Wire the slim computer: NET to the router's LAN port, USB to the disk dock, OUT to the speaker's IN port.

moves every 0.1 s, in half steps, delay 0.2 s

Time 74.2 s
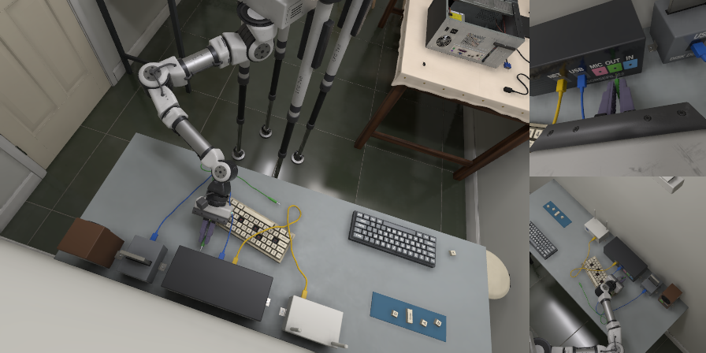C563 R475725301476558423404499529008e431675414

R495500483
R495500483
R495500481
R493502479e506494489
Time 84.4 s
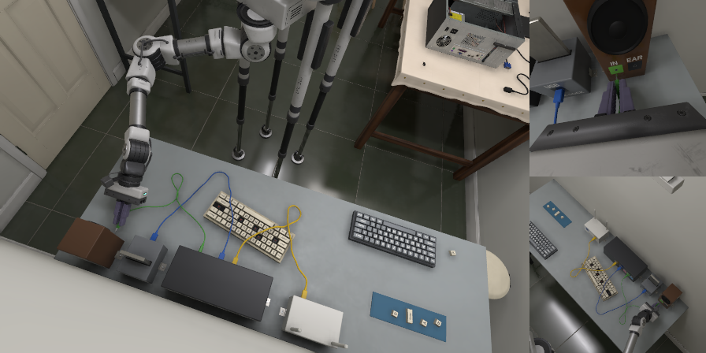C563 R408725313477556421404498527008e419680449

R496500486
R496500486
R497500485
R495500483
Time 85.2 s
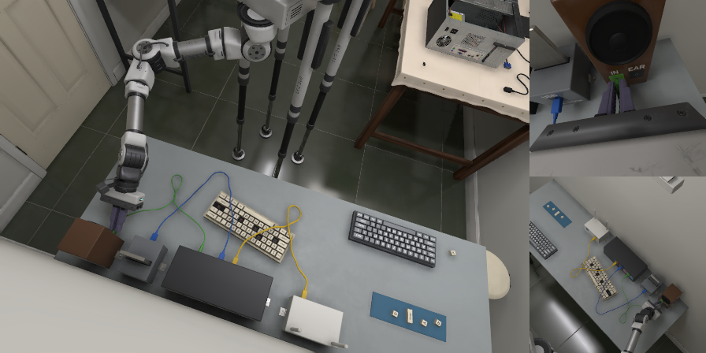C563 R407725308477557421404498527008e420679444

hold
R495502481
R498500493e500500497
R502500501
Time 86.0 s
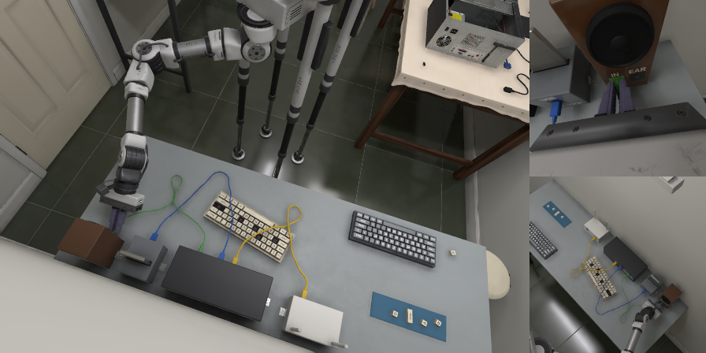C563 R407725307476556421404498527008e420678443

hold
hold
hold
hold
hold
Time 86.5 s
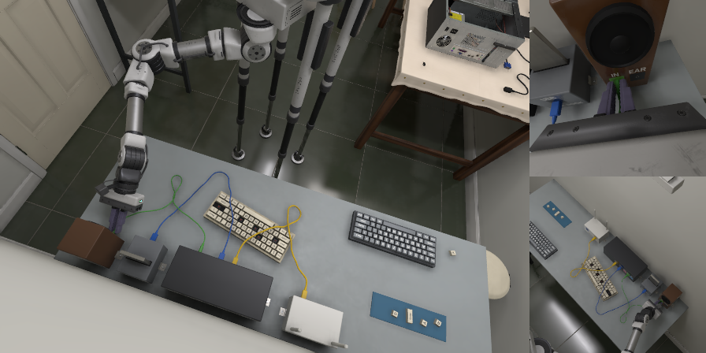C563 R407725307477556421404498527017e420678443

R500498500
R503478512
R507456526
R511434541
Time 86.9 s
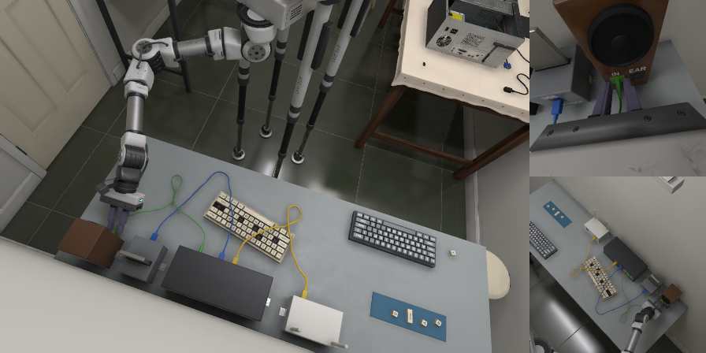C563 R407725308477556421404498527021e420678444

R515424552
R517422562e492448562
R519424566e496444566
R517434559e500452558
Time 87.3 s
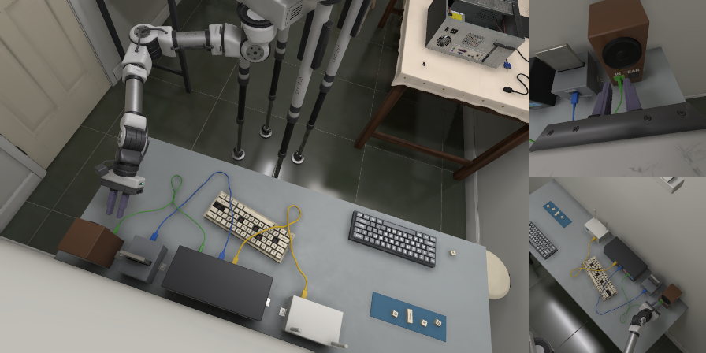C563 R410711317477556421404498527021e418671453

R516450548e502464545
R509472527500500500500e502480530
R503490510
hold
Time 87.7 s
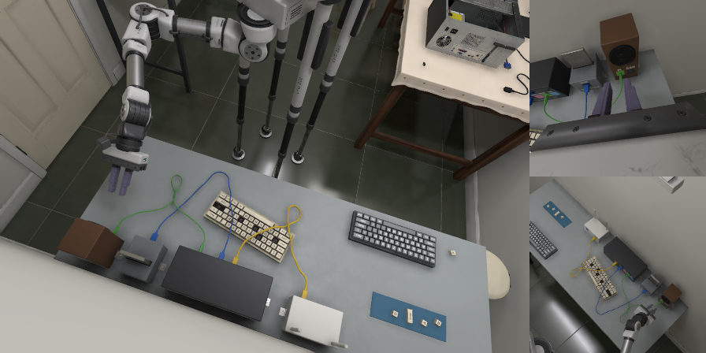C563 R413698329477556421404498527021e417662465

hold
hold
hold
hold
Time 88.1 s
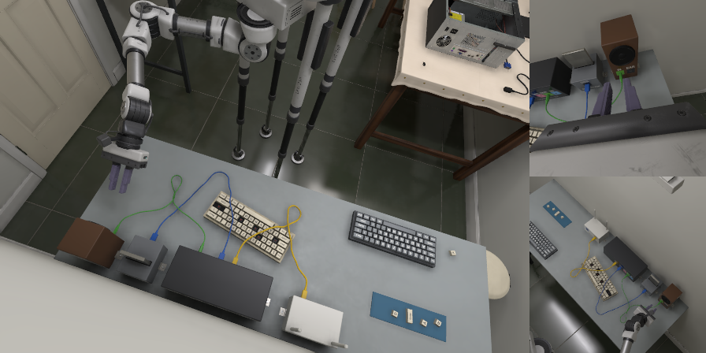C563 R413698329477556421404498527021e418661466

hold
hold
hold
hold
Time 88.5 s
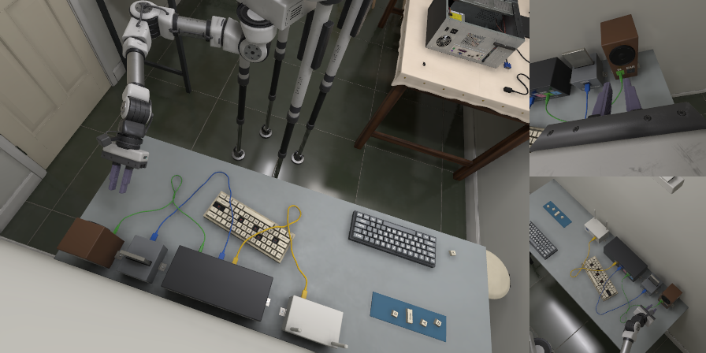C563 R413698329477556421404498527021e418661466

hold
hold
hold
hold
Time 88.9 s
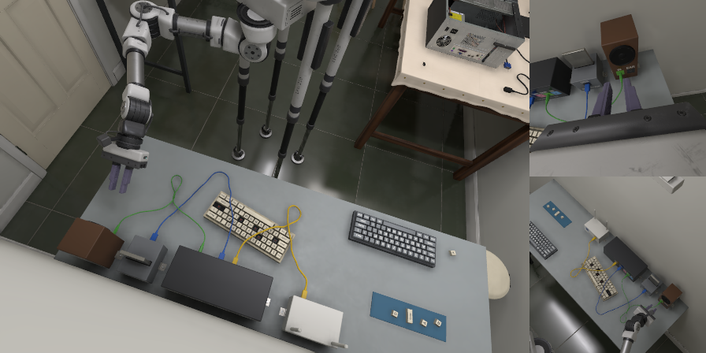C563 R413698329477556421404498527021e418661466

done
